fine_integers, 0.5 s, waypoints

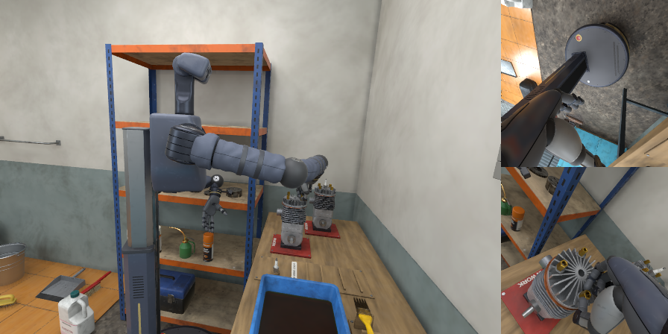R 579 59 255, 0 1 -100, 0 100 1, 5, tips 18 31 106, 18 59 107, 7 43 74, -10 40 66, -21 39 60. L 199 150 119, 26 -88 -40, 57 -20 80, 96, tips 15 12 123, 21 -106 124, 4 -106 125, -13 -107 122, -28 -104 102. Base. Camera 116 -969 602, 20 96 -18, 98 -19 5
57948,5867,25490,-50,-31373,-88,492,1813,3131,10630,1834,5908,10729,661,4337,7396,-976,4006,6588,-2146,3879,5964,19874,14982,11908,18328,7742,-1450,9600,1506,1202,12308,2109,-10570,12422,400,-10624,12529,-1253,-10686,12156,-2813,-10440,10220,0,0,0

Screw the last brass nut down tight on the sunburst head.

57952,5647,25426,-9051,-30069,25,0,1829,3953,10379,1951,5222,10485,665,4344,6867,-970,3999,6060,-1999,3985,5438,19860,14963,11924,18328,7739,-1451,9600,1506,1202,12308,2109,-10570,12422,400,-10624,12529,-1253,-10686,12156,-2813,-10440,10220,1,1,2
